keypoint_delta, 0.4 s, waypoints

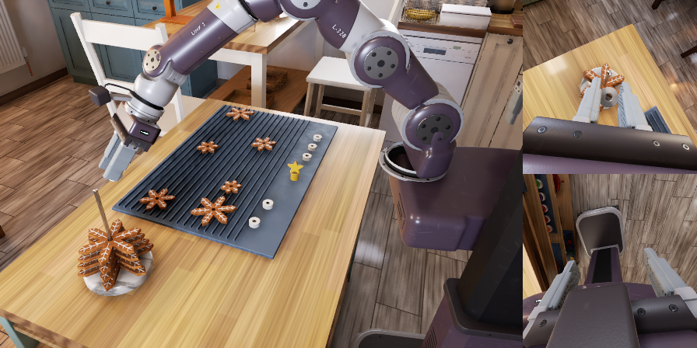R 631 419 795, 0 100 0, 99 0 -14, 94. L -285 431 605, -53 79 -30, -51 -1 86, 27. Base. Camera 693, 0 59 81, 100 -1 0

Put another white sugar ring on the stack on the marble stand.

R501500500 L466509481502499491499499499 B500500500
